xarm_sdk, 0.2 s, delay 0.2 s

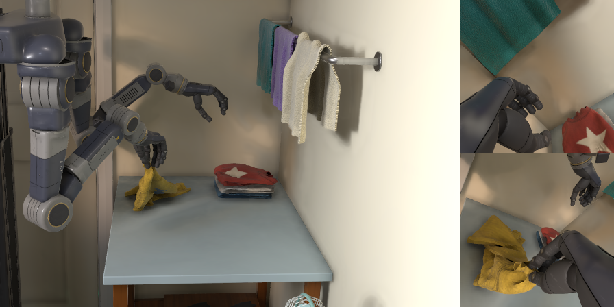R 311 103 170, 13 24 -96, 46 85 27, 0, tips 14 42 125, 23 54 126, 4 54 124, -13 48 122, -28 50 109. L 531 341 264, 47 0 -88, -88 0 -47, 35, tips 15 -22 124, 21 -72 125, 4 -72 125, -13 -73 122, -28 -74 109. Base. Camera 312 -1672 740, 13 95 -29, 99 -12 5
right.set_servo_cartesian([311.0, 102.5, 169.8, 164.4, 0.1, 151.3])
right.set_gripper_position(0)
right.move_thumb(13.9, 42.3, 124.6)
right.move_index(22.6, 53.8, 126.4)
right.move_middle(4.0, 54.4, 124.4)
right.move_ring(-12.8, 48.2, 121.9)
right.move_little(-28.0, 50.5, 109.4)
left.set_servo_cartesian([530.6, 341.4, 263.7, -151.7, -0.1, -90.2])
left.set_gripper_position(310)
left.move_thumb(14.9, -22.0, 124.2)
left.move_index(20.7, -71.8, 125.3)
left.move_middle(3.9, -72.2, 125.3)
left.move_ring(-12.6, -72.7, 121.7)
left.move_little(-27.6, -74.1, 109.2)
base.move(0.0, 0.0, 0.0)

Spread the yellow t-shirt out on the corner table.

right.set_servo_cartesian([325.5, 48.9, 198.1, 162.4, -0.3, 151.3])
right.move_thumb(19.1, 75.2, 107.5)
right.move_index(19.1, 33.6, 117.3)
right.move_middle(4.8, 48.0, 121.6)
right.move_ring(-12.0, 48.7, 122.0)
right.move_little(-28.0, 50.9, 109.4)
left.set_servo_cartesian([530.6, 341.7, 263.6, -151.8, -0.1, -90.1])
left.set_gripper_position(312)
left.move_thumb(15.0, -21.7, 124.3)
left.move_index(20.7, -72.0, 125.3)
left.move_middle(3.9, -72.4, 125.4)
left.move_ring(-12.6, -72.6, 121.7)
left.move_little(-27.5, -74.0, 109.1)
base.move(-0.2, 0.1, 0.0)
